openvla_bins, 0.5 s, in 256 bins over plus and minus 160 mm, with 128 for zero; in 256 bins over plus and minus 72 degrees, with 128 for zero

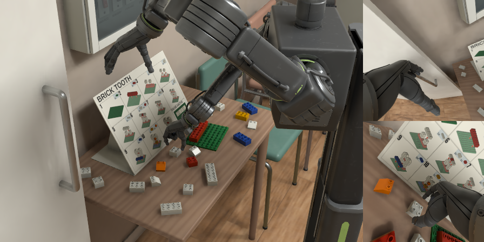R -24 87 1721, 0 84 55, -87 -28 42, 32, tips 12 8 104, 13 70 105, 6 37 63, -8 34 55, -18 33 50. L -125 -129 1180, 0 84 55, 100 5 -8, 81, tips 13 10 103, 18 -89 104, 3 -90 105, -11 -90 102, -24 -88 86. Base. Camera 1058, 0 -84 -55

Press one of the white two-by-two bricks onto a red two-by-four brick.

130 144 137 128 127 127 67 128 134 128 127 120 128 128 128 128 128 128 128 128 128 128 128 128 128 128 128 128 255 128 128 128 128 128 128 128 128 128 128 128 128 128 128 128 128 128 128
